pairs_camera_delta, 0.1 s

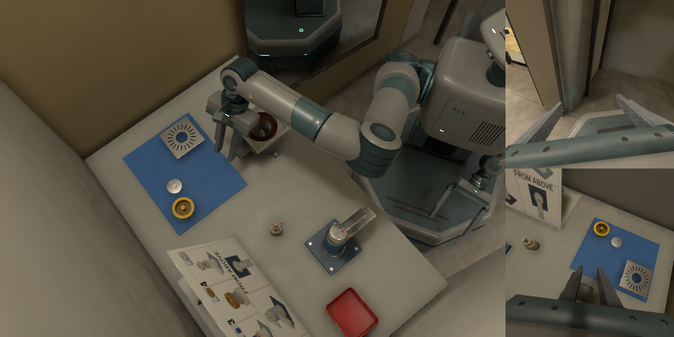R -73 -44 1325, -17 64 75, -80 -53 27, 34. L 710 201 1805, -49 84 24, -86 -51 2, 128. Base. Camera 2150, -7 -37 -93

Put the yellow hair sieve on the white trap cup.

R: position x=-50 y=+52 z=-4 rotation rx=-0.8 ry=-1.1 rz=-1.1 grip=-7 | L: position x=+0 y=+0 z=+0 rotation rx=-0.1 ry=-0.1 rz=+0.0 | base forward=+0 left=+0 turn_left=+0.0
